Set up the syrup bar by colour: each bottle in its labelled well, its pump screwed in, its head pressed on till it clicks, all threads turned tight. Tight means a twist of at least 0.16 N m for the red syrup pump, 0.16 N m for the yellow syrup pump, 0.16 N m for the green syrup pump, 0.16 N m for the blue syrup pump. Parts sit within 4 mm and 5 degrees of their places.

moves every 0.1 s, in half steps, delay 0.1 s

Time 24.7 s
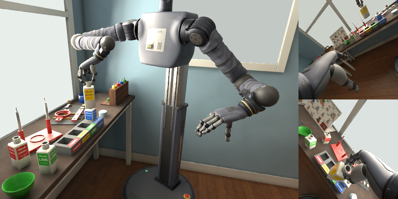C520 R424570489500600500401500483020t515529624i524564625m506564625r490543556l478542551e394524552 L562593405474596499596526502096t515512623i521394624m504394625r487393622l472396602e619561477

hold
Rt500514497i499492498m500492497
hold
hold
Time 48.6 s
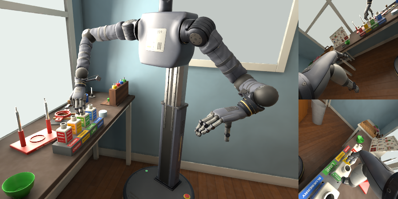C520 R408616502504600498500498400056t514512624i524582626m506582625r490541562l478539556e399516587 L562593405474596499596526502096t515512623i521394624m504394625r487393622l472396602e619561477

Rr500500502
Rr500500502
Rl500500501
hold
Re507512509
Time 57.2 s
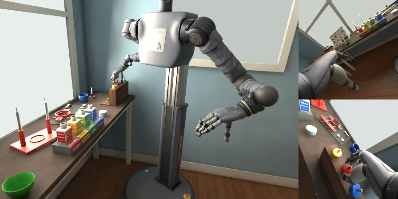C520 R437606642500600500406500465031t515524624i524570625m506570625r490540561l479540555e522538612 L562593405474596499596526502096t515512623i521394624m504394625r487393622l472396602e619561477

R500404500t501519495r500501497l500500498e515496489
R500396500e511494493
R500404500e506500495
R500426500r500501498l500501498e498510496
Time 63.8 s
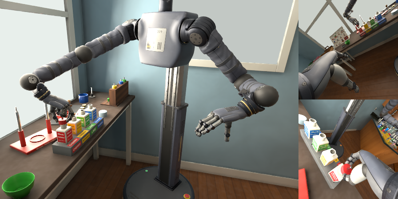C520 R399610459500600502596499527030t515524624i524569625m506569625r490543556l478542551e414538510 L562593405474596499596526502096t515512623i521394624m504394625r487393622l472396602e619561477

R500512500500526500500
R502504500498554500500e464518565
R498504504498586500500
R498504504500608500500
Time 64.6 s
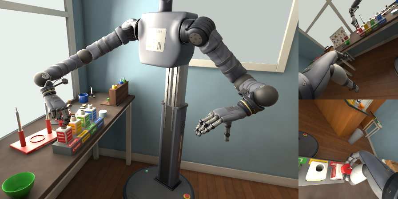C520 R399612459501600501567500426030t515524624i524569625m506569625r490543556l478542551e403546548 L562593405474596499596526502096t515512623i521394624m504394625r487393622l472396602e619561477

R500504500500584500500
R502504500500580500500e505504552
R502504500498578500500e524534542
R502502500498580500500e549568532
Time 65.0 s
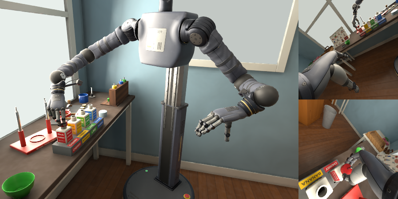C520 R399612458502600500513500401030t515524624i524569625m506569625r490543556l478542551e405548559 L562593405474596499596526502096t515512623i521394624m504394625r487393622l472396602e619561477

R500502500500588500500e566586516
R498504500500594500500
R498504498500602502500
R498504498500612502500
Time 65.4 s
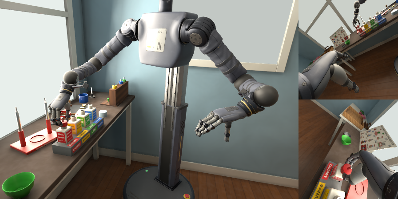C520 R399612458502600499450500414030t515524624i524569625m506569625r490543556l478542551e418565560 L562593405474596499596526502096t515512623i521394624m504394625r487393622l472396602e619561477

R498504498500618502500
R498504500500620502500
R498504500502620502500
R498504500502620500500e552506385
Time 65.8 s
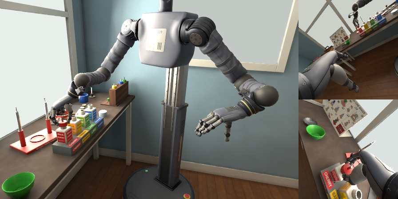C520 R399613458500600497400500492030t515524624i524569625m506569625r490543556l478542551e434575541 L562593405474596499596526502096t515512623i521394624m504394625r487393622l472396602e619561477

R498504498502620500500
R498502500502618502500
R500502500502608502500
R498502500502596502500e541462400
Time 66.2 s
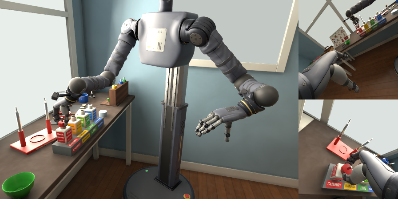C520 R399613458499600498422500563030t515524624i524569625m506569625r490543556l478542551e443571517 L562593405474597499596526502096t515512623i521394624m504394625r487393622l472396602e619561477

R498502500500586500500e549454401
R502502502500576500500e538450410
R504504502502568500500e514444429
R502502500502546500500
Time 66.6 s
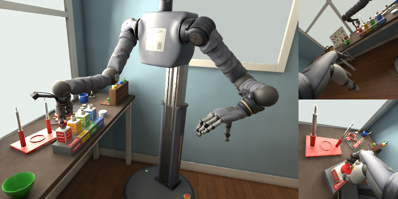C520 R399613458498600500473500596030t515524624i524569625m506569625r490543556l478542551e450561499 L562593405474596499596526502096t515512623i521394624m504394625r487393622l472396602e619561477

R500502500500520500500
hold
R498502500500500500500
R500502500
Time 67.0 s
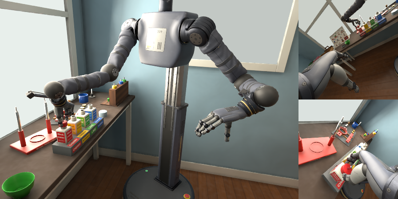C520 R399613458498600500487499599030t515524624i524569625m506569625r490543556l478542551e449558497 L562593405474596499596526502096t515512623i521394624m504394625r487393622l472396602e619561477

Rt503521495i498489497m500490497
R498502500500502500500t501510498i499495499m500496499
Rt500499500i500501500m500501500
R498502500500484500500t500498500i500502500m500502500
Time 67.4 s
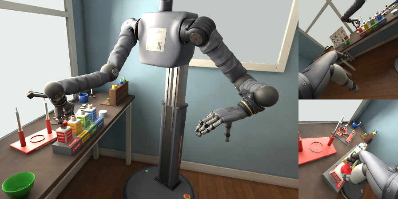C520 R399613458498600501488499599031t515523624i523569625m506570625r490543556l478542551e449558497 L562593405474596499596526502096t515512623i521394624m504394625r487393622l472396602e619561477

R498502500500456500500t500497500i500503500m500503500e509540535
R498500500500428500500t500497500i500504500m500504500e492562571
R498498500500406500500t500495500i500505500m500506500r500499502l500499501e467564601
R502500502500394498500r500500504l501498505e458554614
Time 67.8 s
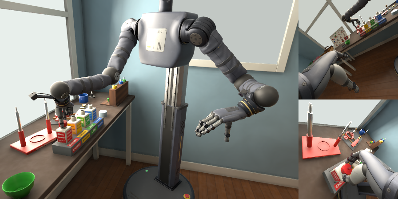C520 R398613458497600500451499587039t514520624i524573625m506574625r490543556l478542551e447569511 L562593405474596499596526502096t515512623i521394624m504394625r487393622l472396602e619561477

R504502502500392498500i500503500r500499504l500499504
R502502500500392498500r500498506l500500504
R502500500500392498500r500498505l500499504
R500498500500392500500r500500503l501499504
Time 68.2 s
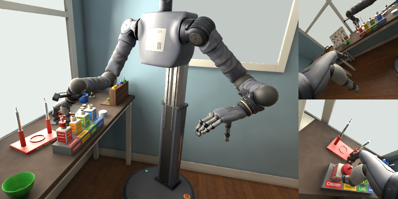C520 R399613458500600499401500515046t515516624i524577625m506578625r490541563l478540556e440576534 L562593405474596499596526502096t515512623i521394624m504394625r487393622l472396602e619561477

R498498500500392500500r500500502l501499503
R496498500500392500500r500500502
R496498500498394498500
R496498500498394498500e424448571
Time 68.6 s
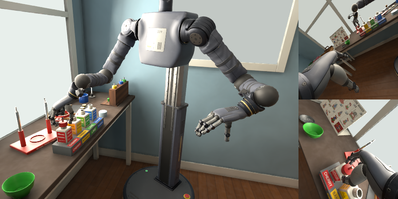C520 R400613458500600500416500446046t515516624i524577625m506578625r490541565l479539559e428572554 L562593405474596499596526502096t515512623i521394624m504394625r487393622l472396602e619561477

R496496498498394500500
R494496499498400500500
R494494499498408498500
R492494499498414498500
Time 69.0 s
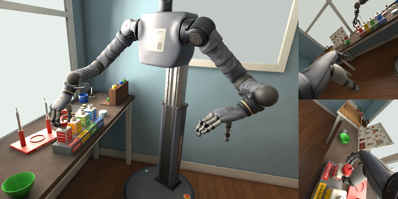C520 R400613459500600501477501403046t515516624i524577625m506578625r490541566l479539559e413559561 L562593405474596499596526502096t515512623i521394624m504394625r487393622l472396602e619561477

R492494499498416498500
R494496497500416500500
R496496496500410500500
R498496496498402500500
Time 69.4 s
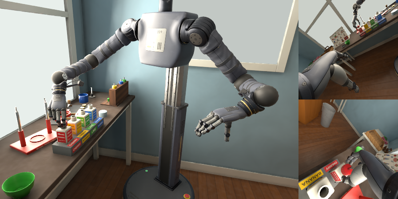C520 R400613459499600501539501408046t515516624i524577625m506578625r490541566l479539559e408553553 L562593405474596499596526502096t515512623i521394624m504394625r487393622l472396602e619561477

R498496496498408498500
R500498498500426498500
R500498500500452500500
hold
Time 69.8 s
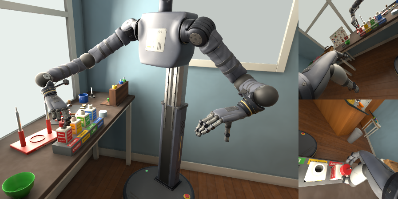C520 R399613458500600500585500447046t515516624i524577625m506578625r490541566l479539559e408550537 L562593405474597499596526502096t515512623i521394624m504394625r487393622l472396602e619561477

hold
R498500500500500500500
hold
Rt500501500m500499500
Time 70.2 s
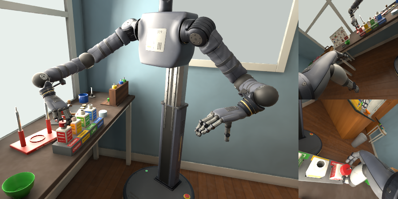C520 R399613458500600500587500451046t515516624i524577625m506578625r490541566l479539559e408550537 L562593405474596499596526502096t515512623i521394624m504394625r487393622l472396602e619561477

R502500500500498500500t500509500i500491500m500491500
R502500500500496500500t500512500i500488500m500488500
Rt500508500i500492500m500492500
R500500500500502500500t501505499i500499499m500499499r500500499
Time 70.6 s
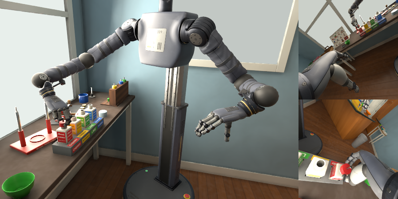C520 R399613458500600500588500453033t515522625i524570626m506569626r490541566l479539559e408550536 L562593405474596499596526502096t515512623i521394624m504394625r487393622l472396602e619561477

R500500500500520500500t502515496i499496498m500497497r500500497l500501498
R500500500500542500500t503524493i498491497m500492496l501500497
R498500502500566502500i498489498r500500497l501500497
R500500502500588502500t502522494i498487497m500489497r500500497l501501498
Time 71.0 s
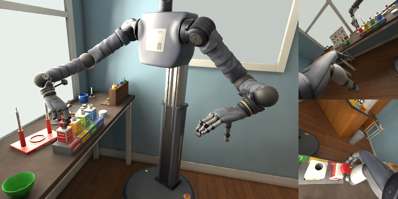C520 R399613458499600500571501429030t515525624i524571625m506570624r490541563l479539557e408552545 L562593405474596499596526502096t515512623i521394624m504394625r487393622l472396602e619561477

R502500502498600500500l501500498e517528583
R504500500498602498500r500500497l500500498e544554564
R502500498500600500500t504522494l500500498e564568543
R500500498500598500500
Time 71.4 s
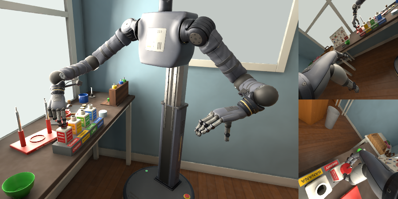C520 R400613458500600500514500401030t513525624i524571625m506569625r490540560l479540554e416562559 L562593405474597499596526502096t515512623i521394624m504394625r487393622l472396602e619561477

R498500498500598502500r500501497l500501498e562556503
R498502498500602502500
R498502498500608500500
R500502498500610500500r500501499l500501499
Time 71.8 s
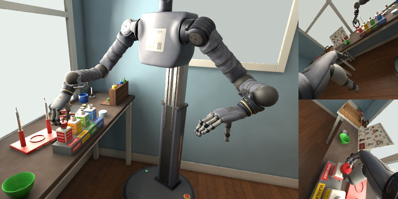C520 R399613458500600500443500418030t514525624i524571625m506569625r490541557l479541552e430574556 L562593405474596499596526502096t515512623i521394624m504394625r487393622l472396602e619561477

R500502498502610502500
R500502498504610502500e550514409
R500502498502610500500r499501499e522494408
R498502500502610500500
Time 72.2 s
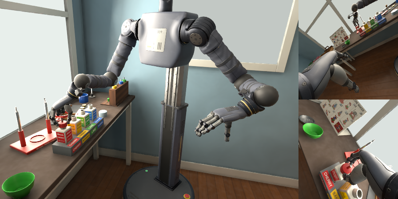C520 R399613458500600500401500484030t514525624i524571625m506569625r490542557l478541551e441578538 L562593405474596499596526502096t515512623i521394624m504394625r487393622l472396602e619561477

R500500502502610500500
R502502500504608500500e528468389
R504502498504606500500e497452402
R502500500502596500500
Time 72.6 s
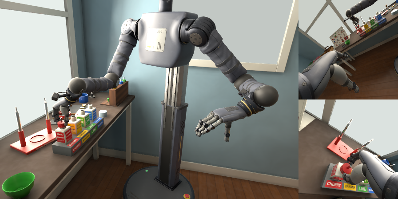C520 R399613458500600499420501560030t514525624i524570625m506569625r490543556l478542551e446572516 L562593405474596499596526502096t515512623i521394624m504394625r487393622l472396602e619561477

R498500502502586498500e522448412
R500500502502578498500t504520494i499489497m500492497l500500499e532446411
R506502499502568498500t504521494i499488497m500491497e516444428
R506502499502550500500t504520494i499489497
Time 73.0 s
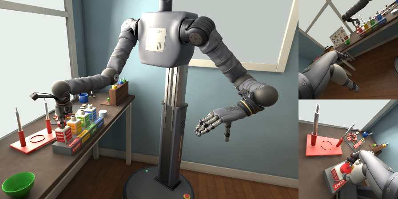C520 R398613458500600500471500596030t514525624i524570625m506569625r490543556l478542551e450561499 L562593405474597499596526502096t515512623i521394624m504394625r487393622l472396602e619561477

R504500500500524500500t503516496i498491498m500494498
R500500500
hold
hold
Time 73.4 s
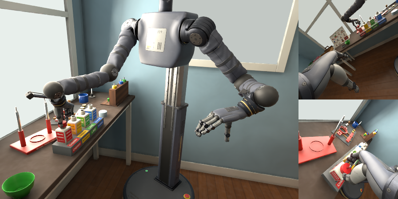C520 R399613458500600500487500599030t515524624i524570625m506569625r490543556l478542551e449558497 L562593405474596499596526502096t515512623i521394624m504394625r487393622l472396602e619561477

R500500500500502500500t501509498i499495499m500497499
R500500500500500500500t500501500i500499500m500499500
R498500500500478500500t500499500i500501500m500501500
R498500500500448500500t500498500i500503500m500503500e508542541
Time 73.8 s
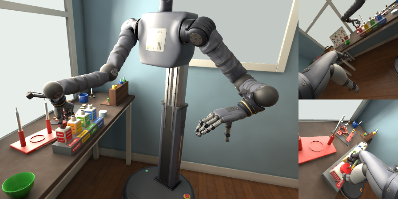C520 R399613458500600500485500599032t515523624i524571625m506570625r490543556l478542551e450560498 L562593405474596499596526502096t515512623i521394624m504394625r487393622l472396602e619561477

R498498500500420500500t500497500i500504500m500504500e487562577
R500500500500400500500t500494500i500506500m500506500r500499502l500499501e463562606
R504504502500392498500i500503500r500500504l500499503e460554612
R504504502500392498500r500499503l501498506
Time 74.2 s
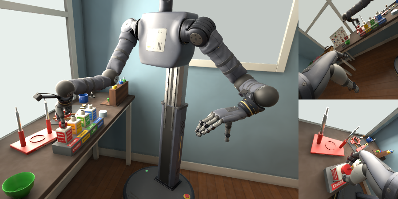C520 R398613458500600500430500571042t515519624i524576625m506575625r490542557l478541551e444572518 L562593405474596499596526502096t515512623i521394624m504394625r487393622l472396602e619561477

R502500500500392500500m501502500r500498506l501500504
R500498500500392500500r500499505l501500502
R500500500500394500500l500500502
R498500500498394498500r500500502
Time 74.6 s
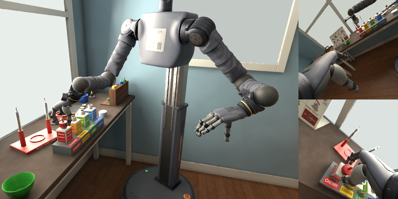C520 R399614458500600501400500498046t515516624i524577625m507577625r490541563l478540556e436576540 L562593405474596499596526502096t515512623i521394624m504394625r487393622l472396602e619561477

R498498500498392498500r500500502
R496498500498392500500l501500502
R496498498498394500500
R496496498498396498500
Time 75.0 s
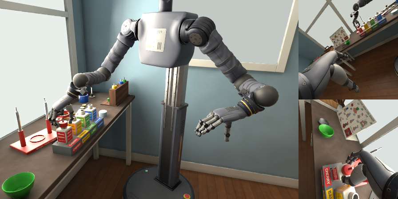C520 R400614458499600501440501420046t515516624i524577625m507578625r490541565l478540558e423569557 L562593405474596499596526502096t515512623i521394624m504394625r487393622l472396602e619561477

R494496499498402498500l500499501
R492496499498410498500
R492496499498416498500
R494496497498416498500
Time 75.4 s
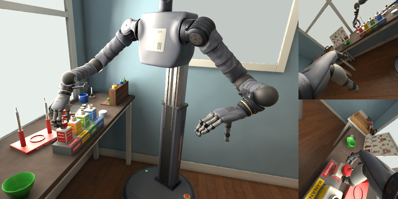C520 R400614458499600501505501400046t515516624i524577625m507578625r490541566l478539559e411557559 L562593405474596499596526502096t515512623i521394624m504394625r487393622l472396602e619561477

R494496497500414498500l501500500
R496496496500408500500
R498498498498402500500
R500498498498412498500
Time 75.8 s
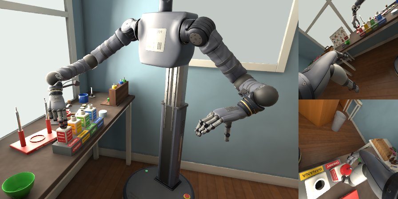C520 R399614458499600501560501420046t515516624i524577625m507578625r490541566l479539559e408553546 L562593405474596499596526502096t515512623i521394624m504394625r487393622l472396602e619561477

R500496498500432498500
R500498500500462500500
R500498500500486502500
hold
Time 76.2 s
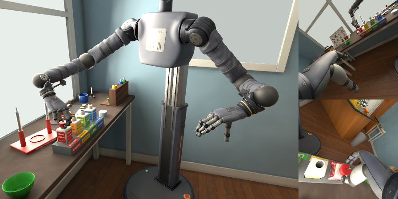C520 R399613458500600500587500451046t515516624i524577625m507578625r490541566l479539559e408551536 L562593405474596499596526502096t515512623i521394624m504394625r487393622l472396602e619561477

hold
R500502500500498500500t500503500i500497500m500497500
R500502500500496500500t500512500i500489500m500489500
R500500500500500500500t500512500i500488500
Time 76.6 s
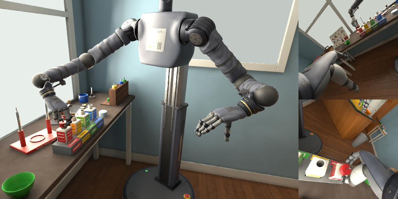C520 R399613458500600500588500453043t515518624i524575625m507576625r490541566l479539559e408550536 L562593405474596499596526502096t515512623i521394624m504394625r487393622l472396602e619561477

R500500500500508500500t500502500i500499500m499500500
R498500502500528500500t501509498i499497499m499500499r500500499l500500499
R498500500500552500500t502519495i498493498m499495498r500500497l500500497
R498502500500576500500t503523493i498488497m500491497l501500497
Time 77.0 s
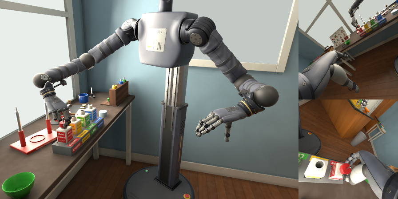C520 R399613458499600500580501441032t514524624i524572625m506571624r490541565l479539559e408552542 L562593405474596499596526502096t515512623i521394624m504394625r487393622l472396602e619561477

R500500500500592500500t504520494r500500497
R502500502500600500500t504522494i498484496m500490497r500500497l501501497e521530578
R502500500498600500500t504521494e551558558
R500500500498600500500r500500497e565568536
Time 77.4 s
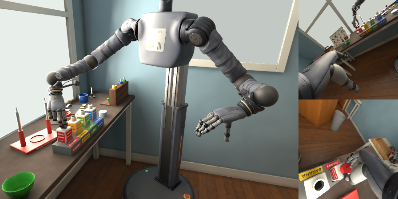C520 R399614458500600501525501403029t514526624i524571625m506569624r490541561l479539555e413560557 L562593405474597499596526502096t515512623i521394624m504394625r487393622l472396602e619561477

R498500500500600500500t505522493i498486496r500501497l500500498
R498502500500602500500e568558494
R498502500500606502500
R498502500502610502500r500501498l500501498
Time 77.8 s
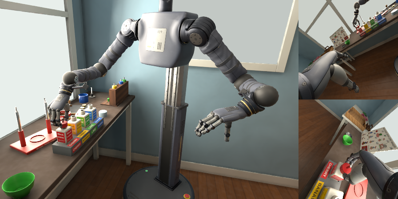C520 R399614458501600500453500412029t514525624i524571625m506568624r490541558l479540553e428573557 L562593405474596499596526502096t515512623i521394624m504394625r487393622l472396602e619561477

R500500500502612500500
R502502502502614500500e573528413
R502502502502614500500r500501499l500501499e536504408
R500500500502612502500e523490402
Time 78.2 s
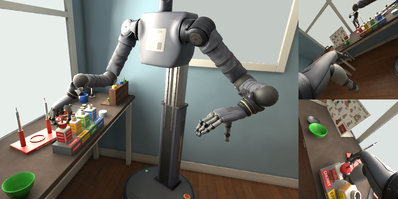C520 R399614459501600499403501475029t515525624i524571625m506568624r490542557l478541551e442579541 L562593405474596499596526502096t515512623i521394624m504394625r487393622l472396602e619561477

R500500500504612502500
R502500500504614500500
R506502499502612498500e507458393
R506502499502606498500e488448409
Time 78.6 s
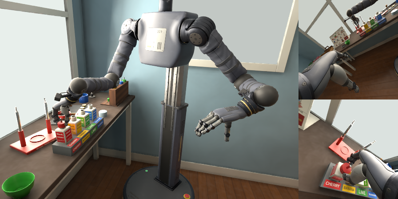C520 R398614459500600499417501555029t515525624i524570625m506568624r490543556l478542551e447573519 L562593405474596499596526502096t515512623i521394624m504394625r487393622l472396602e619561477

R500500502502590500500e510450411
R502500502502578500500e530450413
R504500502502572498500e523446422
R506500499502558498500t510523493
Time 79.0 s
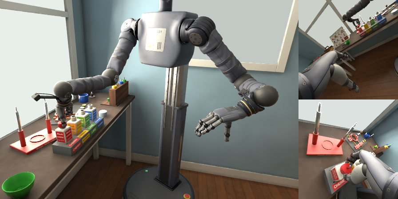C520 R399614459500600499467501595029t510525623i524569625m506568624r490543556l478542551e450562501 L562593405474597499596526502096t515512623i521394624m504394625r487393622l472396602e619561477

R504498498502532500500e498470472
Rt513523493i498488497
hold
Rt514523493m499490497
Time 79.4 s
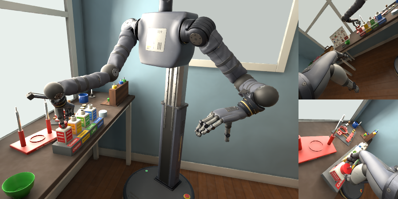C520 R399614459500600500487500599028t509525623i524569625m506569624r490543556l478542551e450559497 L562593405474596499596526502096t515512623i521394624m504394625r487393622l472396602e619561477

Rt509514497i499493498m500494498
Rt501503500i500499500m500499500
Rt499499500i500501500m500501500
Rt500498500i499502500m500502500
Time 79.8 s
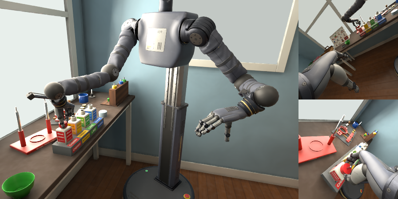C520 R399614459500600500487500599030t509524624i525569625m506569624r490543556l478542551e450559497 L562593405474596499596526502096t515512623i521394624m504394625r487393622l472396602e619561477

R500500502t501497500i499503500m500503500
hold
Ri500502500m500501500
Ri500499500
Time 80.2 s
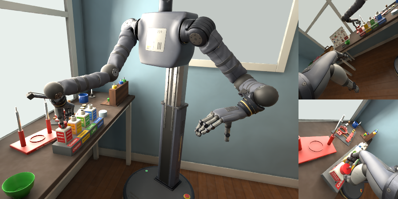C520 R399614459500600500487500599037t509521624i524573625m506572625r490543556l478542551e450559497 L562593405474596499596526502096t515512623i521394624m504394625r487393622l472396602e619561477

Ri500499500
hold
hold
R500490500t502493500i500507500m500506500r500499502l500499502e511496493
R500488500t504490500i500510500m500510500r500497504l500499503e513496491
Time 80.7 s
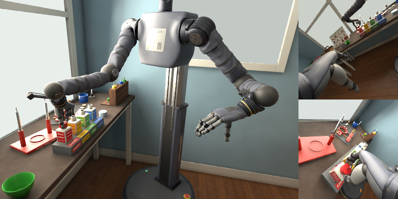C520 R399614459500600500487500599037t509521624i524572625m506572625r490543556l478542551e451559497 L562593405474596499596526502096t515512623i521394624m504394625r487393622l472396602e619561477

Rt504491500i500509500r500498506l501498506
Rt503495500i500505500r500499504l500500504
Rt502498500l500500502
Rr500500502l500500502
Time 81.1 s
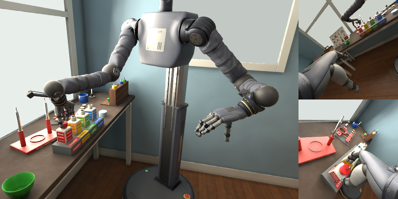C520 R399612459500600500487500599056t514511624i524582625m506582625r490540562l478540556e452558496 L562593405474596499596526502096t515512623i521394624m504394625r487393622l472396602e619561477

R500500500500496500500m500501500r500499503
R500498500500476500500m500501501r500500502e504522520
R498498500500452500500r500500502l500500502e500544546
R496500502500426500500r500500502e487560577
